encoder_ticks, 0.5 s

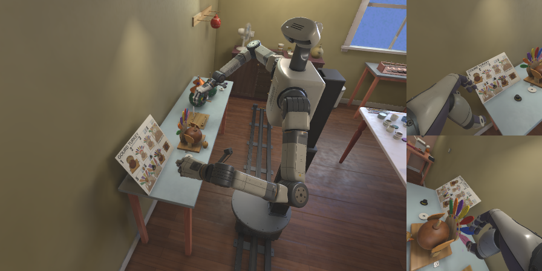R joints 95 69 -123 110 83 -5 0, 545 -236 952, 26 26 -93, 70 61 36, 22, tips 15 28 124, 24 65 125, 6 66 125, -10 40 66, -21 39 59. L joints -6 46 35 104 89 -74 -20, 470 441 1025, 22 -41 -88, -91 25 -34, 65, tips 15 -7 125, 23 -87 126, 6 -87 125, -10 -40 66, -21 -39 60. Torso joints 742. Base. Camera 349 1047 1708, 9 -77 -63, -99 -15 4
3131,2834,648,3297,2991,1997,2047,22,15,28,124,24,65,125,6,66,125,-10,40,66,-21,39,59,1980,2576,2442,3232,3063,1206,1821,65,15,-7,125,23,-87,126,6,-87,125,-10,-40,66,-21,-39,60,742,0,0,2048

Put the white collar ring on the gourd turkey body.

3068,2935,798,3346,2855,1914,2389,23,15,28,124,24,65,125,6,66,125,-10,40,66,-21,39,59,1980,2576,2442,3233,3062,1205,1821,65,14,-7,125,24,-87,126,6,-87,125,-10,-40,66,-21,-39,60,742,0,0,2048
